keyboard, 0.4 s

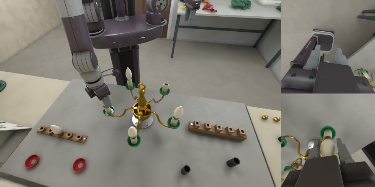R -176 471 357, 4 100 2, -67 2 74, 46. L 303 340 912, 0 100 0, 26 0 -97, 42. Base. Camera 670, -2 76 65, 100 3 0

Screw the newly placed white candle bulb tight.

R> q1 x17
